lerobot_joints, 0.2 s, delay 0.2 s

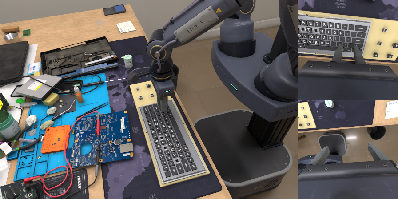R joints -5 3 -6 88 -20 88 0, 392 -317 305, 0 0 -100, 0 -100 0, 110. L joints -20 41 -8 95 -19 50 27, 485 109 63, 0 1 -100, 0 -100 -1, 30. Torso joints 420. Base. Camera 634 619 596, -15 -71 -69, -97 26 -6
{"right_j1.pos": -4.8, "right_j2.pos": 3.1, "right_j3.pos": -5.6, "right_j4.pos": 88.3, "right_j5.pos": -19.7, "right_j6.pos": 88.4, "right_j7.pos": -0.3, "right_grip.pos": 100, "left_j1.pos": -20.4, "left_j2.pos": 41.2, "left_j3.pos": -8.2, "left_j4.pos": 95.2, "left_j5.pos": -18.8, "left_j6.pos": 50.5, "left_j7.pos": 26.9, "left_grip.pos": 27, "t1.pos": 419.6, "forward.pos": 0.0, "left.pos": 0.0, "turn_left.pos": 0.0}

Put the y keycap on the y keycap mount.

{"right_j1.pos": -4.8, "right_j2.pos": 3.1, "right_j3.pos": -5.7, "right_j4.pos": 88.3, "right_j5.pos": -19.7, "right_j6.pos": 88.4, "right_j7.pos": -0.3, "right_grip.pos": 100, "left_j1.pos": -28.1, "left_j2.pos": 48.8, "left_j3.pos": -5.0, "left_j4.pos": 87.2, "left_j5.pos": -18.2, "left_j6.pos": 54.2, "left_j7.pos": 36.5, "left_grip.pos": 27, "t1.pos": 419.4, "forward.pos": -0.1, "left.pos": 0.0, "turn_left.pos": 0.0}
